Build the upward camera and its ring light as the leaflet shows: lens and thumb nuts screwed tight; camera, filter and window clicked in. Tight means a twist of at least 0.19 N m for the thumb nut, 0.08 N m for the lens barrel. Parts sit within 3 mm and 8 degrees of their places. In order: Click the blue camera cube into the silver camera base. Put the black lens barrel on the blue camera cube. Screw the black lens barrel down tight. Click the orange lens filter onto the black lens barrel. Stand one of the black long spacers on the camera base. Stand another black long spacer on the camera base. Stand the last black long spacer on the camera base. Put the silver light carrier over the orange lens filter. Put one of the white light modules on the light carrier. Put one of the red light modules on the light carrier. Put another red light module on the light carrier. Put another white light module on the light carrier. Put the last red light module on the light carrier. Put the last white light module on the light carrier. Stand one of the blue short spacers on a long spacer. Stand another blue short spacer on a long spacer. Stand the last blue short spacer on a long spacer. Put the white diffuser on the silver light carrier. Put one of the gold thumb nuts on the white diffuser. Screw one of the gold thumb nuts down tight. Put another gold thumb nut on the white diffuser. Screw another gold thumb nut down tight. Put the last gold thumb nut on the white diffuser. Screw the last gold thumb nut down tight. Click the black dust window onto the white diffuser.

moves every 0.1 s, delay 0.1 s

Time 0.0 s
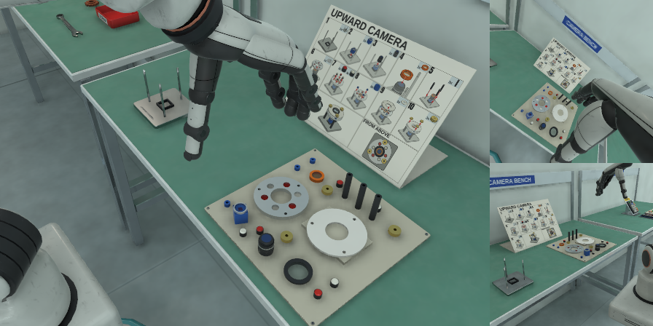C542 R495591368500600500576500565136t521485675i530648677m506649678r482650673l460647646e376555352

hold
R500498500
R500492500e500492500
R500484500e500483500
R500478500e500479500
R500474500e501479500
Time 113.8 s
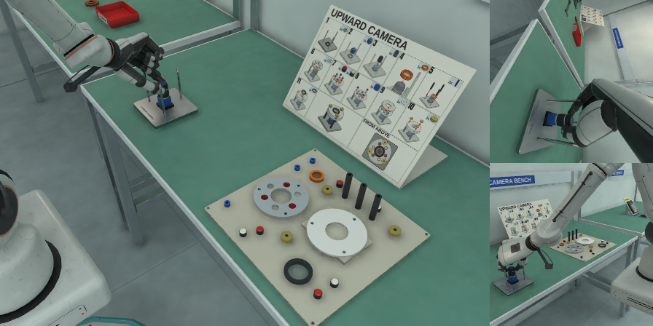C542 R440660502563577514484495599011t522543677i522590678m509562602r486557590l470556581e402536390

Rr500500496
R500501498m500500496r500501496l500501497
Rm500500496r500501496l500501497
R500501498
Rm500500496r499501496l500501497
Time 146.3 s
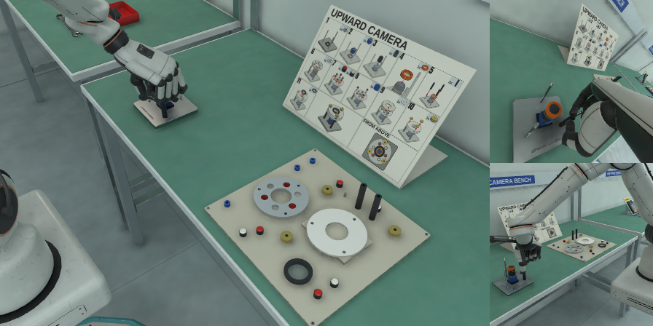C542 R443666488501600504599500487004t524547655i526582657m509564592r485560582l469559574e402542401

R500476499t500496500i499507500m500499505r500498503l500499502
R500466499t500498500m500499508r500498506l499500504
R501461498m499500508l501498507
R503464497m499499507l501499504
R512474491m500499505r500500503l501500502
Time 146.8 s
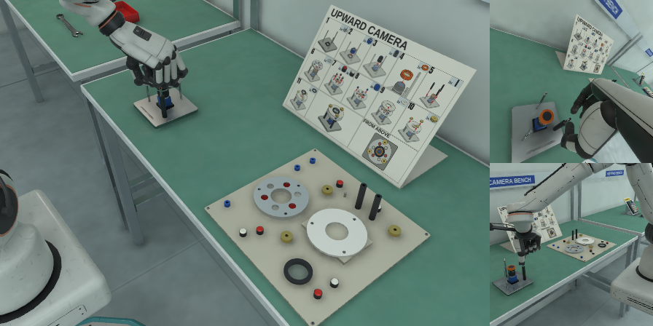C542 R444650488501600504599500487011t524544655i525590657m509563600r486557588l469557580e401538394

R522486484m500500503r500500503l500500502
R532496477500501500500m500500502r500500503
R538501472500502500500r500500503
R542503469m500500501r500500503l501499501
R543503469500501499500l501499501
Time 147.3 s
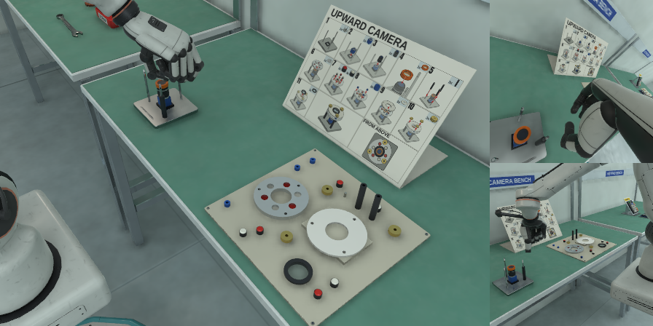C542 R459646477500600504599501486010t525544655i525590657m509561605r486557592l469557583e406534385

R542503469500502499500l501499501
R543503468l501499501
R544502468500502498500
R543502468
R543503468
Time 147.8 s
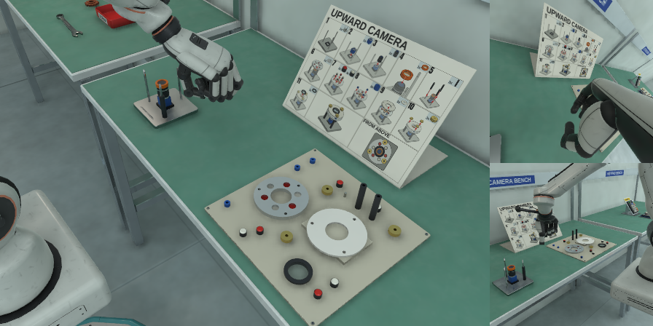C542 R483648461501600504599500483011t525544655i525590657m509561605r486557594l470555584e412532378

R543503469500502498500
R543503469
R543503469499502498500
R544503468
R542503469500502498500
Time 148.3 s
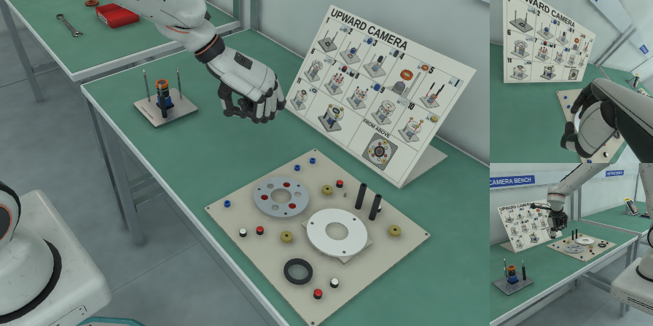C542 R506650444501600503598499481011t525544655i525590657m509561605r486557594l470555584e418532375

R543503468
R544503468500502498500
R543503469
R543503468500502498500
R543503469
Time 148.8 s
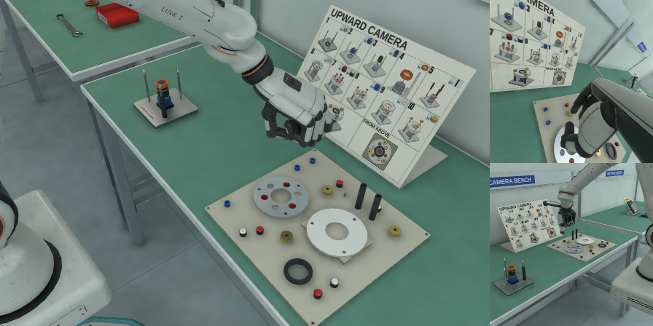C542 R530652427502600503598499479011t525544655i525590657m509561605r486557594l470555584e428535373

R543503469499502498500
R542503469
R540503471500501498500
R535504475500502498500
R528506480
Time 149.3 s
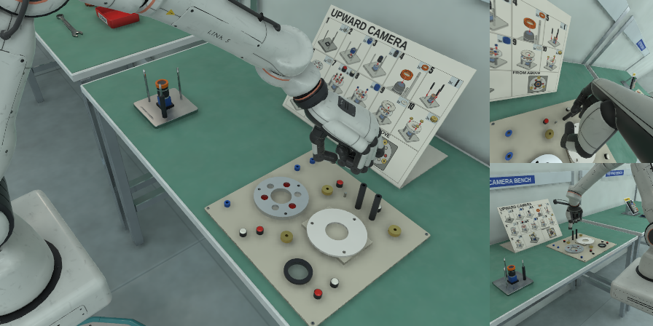C542 R553655410503600503597498476011t525544655i525590657m509561605r486557594l470555584e440540371

R517511487
R508515494
R502510499
R500503500
hold
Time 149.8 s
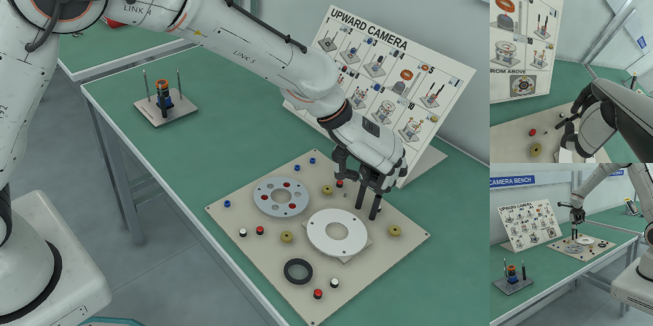C542 R560660406504600503597497475011t525544655i525590657m509561605r486557594l470555584e445543371

hold
hold
hold
R499499500
R498499501
hold
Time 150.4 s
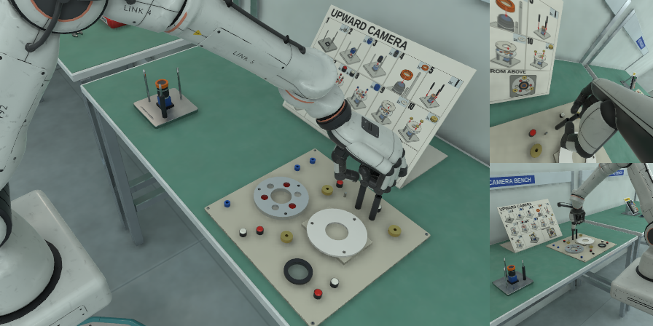C542 R560660406504600503597497475011t525544655i525590657m509561605r486557594l470555584e445543372

hold
hold
R500507498
R500516498
R499518498
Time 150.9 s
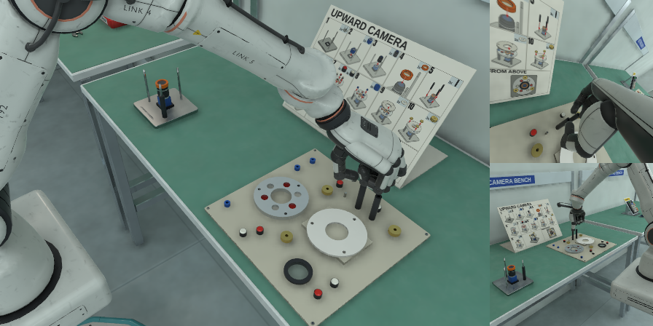C542 R560663406504600502597497475011t525544655i525590657m509561605r486557594l470555584e446544372

R499511499
R499505499
hold
hold
hold
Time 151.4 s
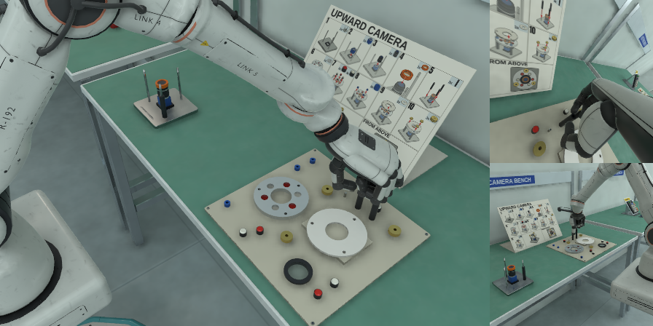C542 R560667405504600503597497475011t525544655i525590657m509561605r486557594l470555584e448545373

Rt500505500i501494499
R499499500
Ri501495500
Rt500502500i500495500
Rt500502500i500495500
Rt500503500i500495500
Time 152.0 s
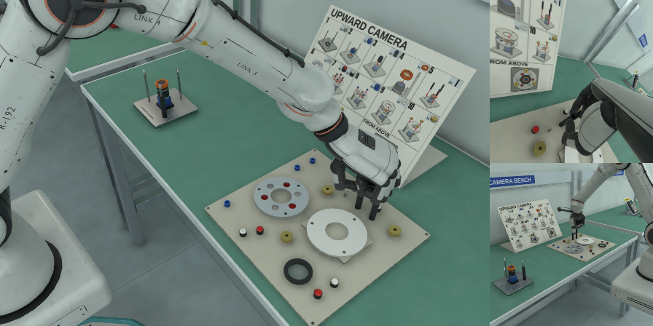C542 R560667406504600503597497475001t525549655i526582657m509561605r486557594l470555584e448545373

Rt500500499i500499499
Rt500502498i500497498m500500496r500500496l500501497
Rl501500496
Rt501504499i501496499m500500495r500500496l501501496
Rt500504499m500500495r500500496l501501496
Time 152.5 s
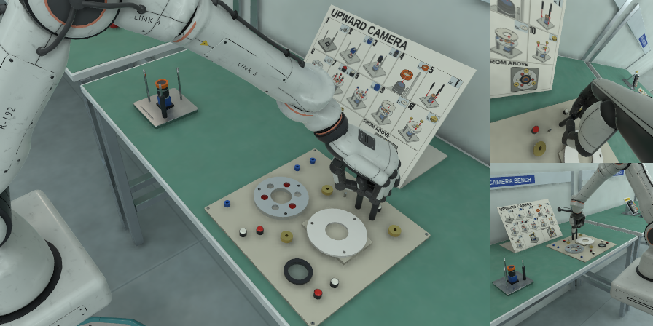C542 R560667406504600503597497475001t525549654i526580657m509562601r486557590l470556581e448545373

Rm500500496r500501496
Rm500500496r500501496l500501497
R499495499m500500496r500501496l500501497
R499489499
R498482500i500496498m500501497r500501497l500501498
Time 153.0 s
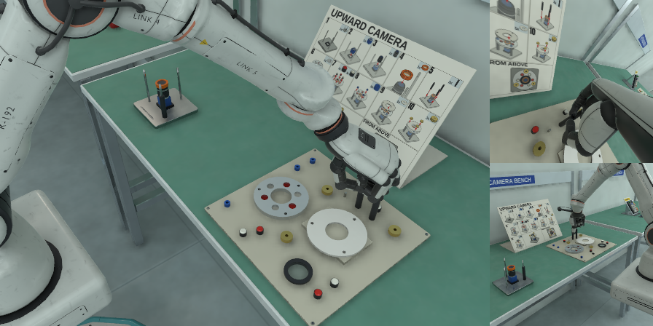C542 R560665405504600502597496475000t524549654i526581657m509562594r486558583l470558575e447544372

R497478502
R492478508m500501499r499502499
R482484516
R473489525
R465491533
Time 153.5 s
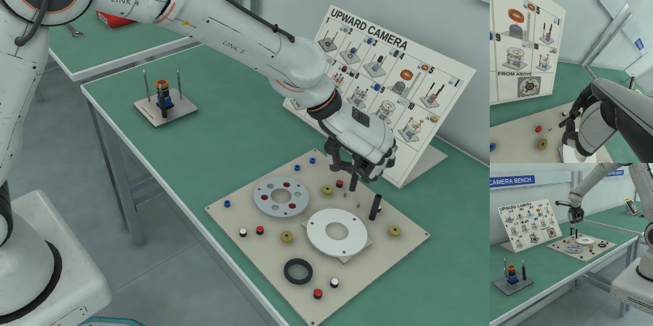C542 R553656412505600503597496475001t524549654i526580657m509563592r485560582l469559574e439540373

R461490537
R460490537
R459490538
R460491538
R460491538
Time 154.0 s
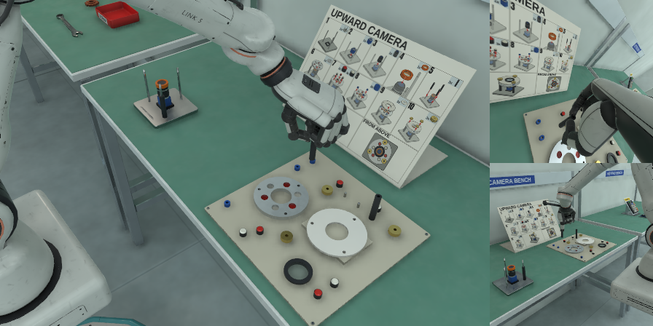C542 R531651433505600502597495475001t524549654i526580657m509563592r485560582l469559574e428536377

R461491537
R460490537
R460490537
R460490538
R460491538500499501500
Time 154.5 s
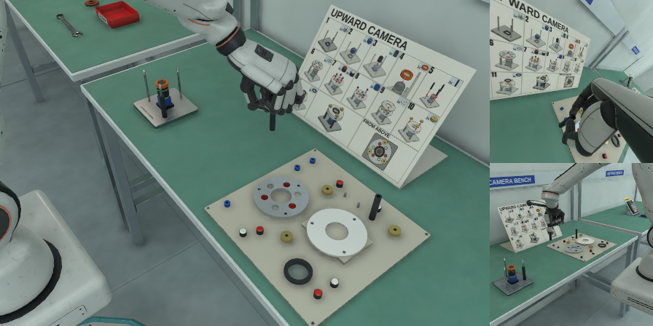C542 R510646454505600502597495475001t524549654i526580657m509563592r485560582l469559574e420535382

R460491537
R459491537
R461490537
R460490538
R459491538
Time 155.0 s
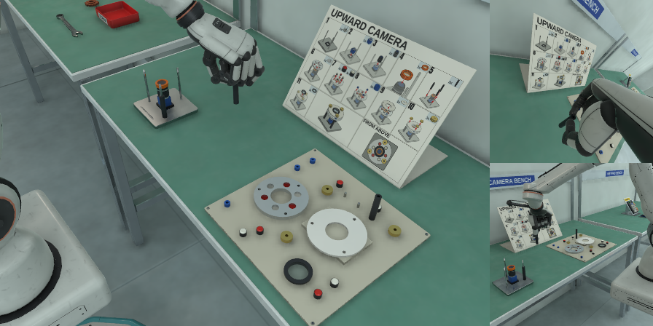C542 R488641475505600502597495476001t524549654i526580657m509563592r485560582l469559574e414537390

R461491536
R461490537501499501500
R461490537
R460491537
R461491536
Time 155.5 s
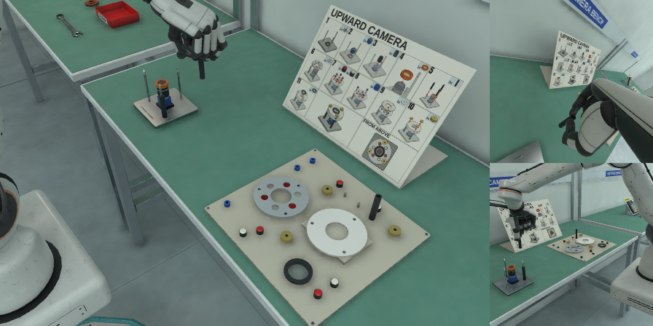C542 R466636496505600502597495476001t524549654i526580657m509563592r485560582l469559574e408543401

R465493532
R471495526
R480502519
R489511510501499501500
R496513504
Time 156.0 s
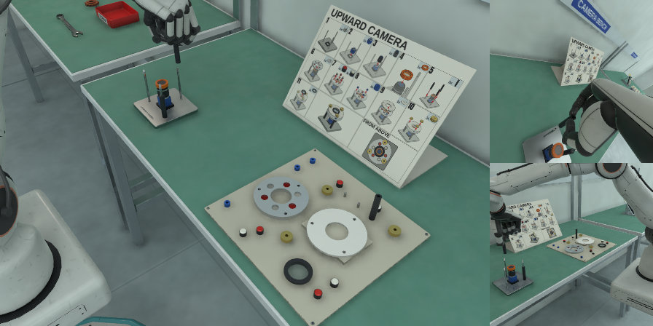C542 R453636509505600502597496476001t524549654i526580657m509563592r485560582l469559574e404551411

R499506500
hold
hold
hold
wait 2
R500498498
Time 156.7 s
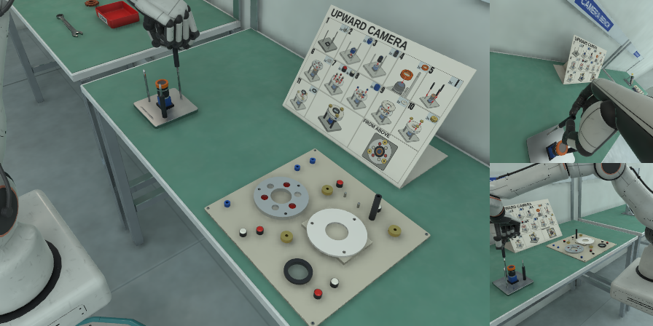C542 R452638509504600503597496477001t524549654i526580657m509563592r485560582l469559574e404551411

hold
R500499498
hold
hold
R500501499
R500504499
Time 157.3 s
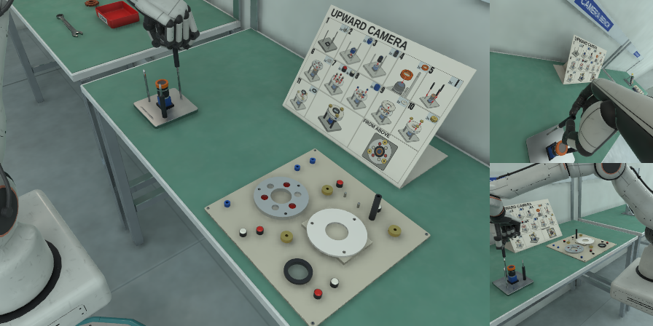C542 R453638509504600503597496477001t524549654i526580657m509563592r485560582l469559574e404551411

R500505499
R500504499
hold
R500500498
hold
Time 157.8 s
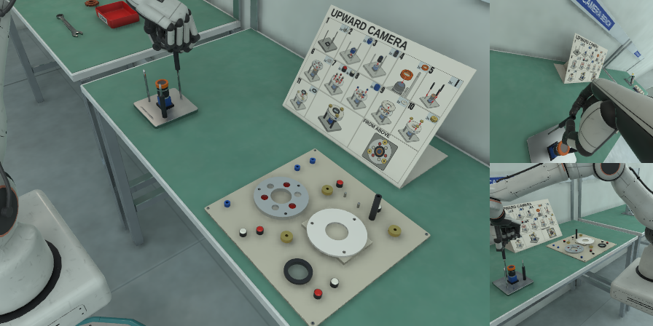C542 R453641509504600503597496477001t524549654i526580657m509563592r485560582l469559574e404551412

hold
R500507499
R500516499
R500524499t502503499r500501499
R500527498500500500500
R499528498
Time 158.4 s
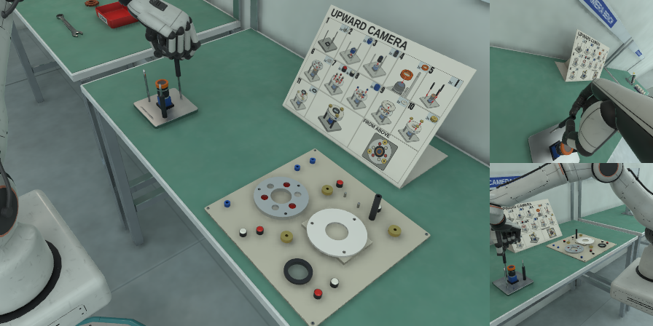C542 R453649510504600502597496477001t525549654i526580657m509563592r486560582l469559574e405554414

R499529498
R500526499
R500524498
R500516498
R500509498
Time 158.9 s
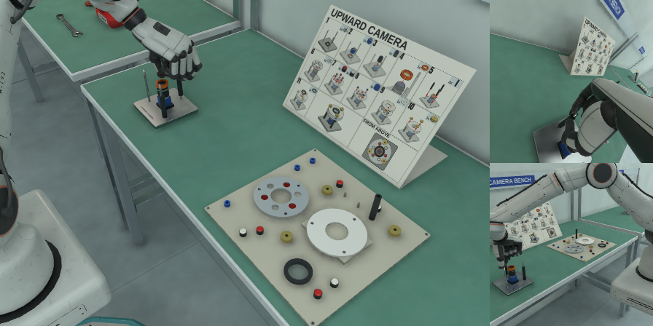C542 R453664509504600502597496477001t526549654i526580657m509563592r486560581l469559574e405558418

R500503499
hold
hold
Rt499503499i500497498
Rt500501500i500499500
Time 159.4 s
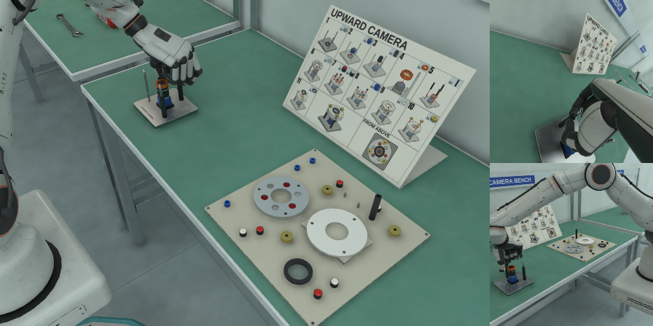C542 R453666509504600502597496477001t526549655i526580657m509563592r486560581l469559574e405559418

Rt500499500i500501500
Rt501498500i500501500
R500494498t500498500i500502500
R500487498t500498500i500502500
R500474499t500495500i499507500m500500502r500499502l500499502
